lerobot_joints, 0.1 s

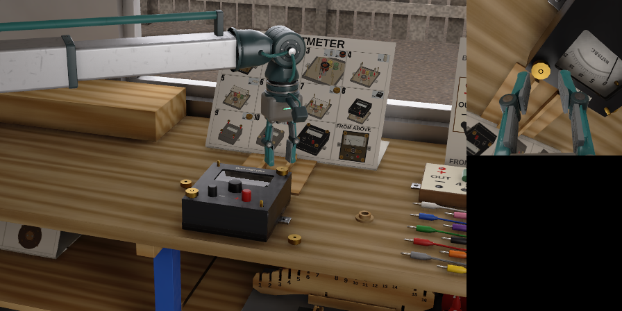R joints -31 90 278 278 0 -90 87, 918 530 105, 0 0 -100, -83 -56 0, 34. Torso joints 607. Base. Camera 1167 -916 702, -22 90 -38, 97 24 1
{"j1.pos": -31.5, "j2.pos": 89.8, "j3.pos": 278.2, "j4.pos": 278.2, "j5.pos": -0.2, "j6.pos": -89.8, "j7.pos": 87.1, "grip.pos": 35, "t1.pos": 607.1, "forward.pos": 0.0, "left.pos": 0.0, "turn_left.pos": 0.0}

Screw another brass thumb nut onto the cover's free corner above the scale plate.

{"j1.pos": -33.5, "j2.pos": 90.9, "j3.pos": 257.3, "j4.pos": 257.3, "j5.pos": -0.2, "j6.pos": -90.8, "j7.pos": 58.6, "grip.pos": 35, "t1.pos": 607.1, "forward.pos": 0.1, "left.pos": 0.0, "turn_left.pos": 0.0}
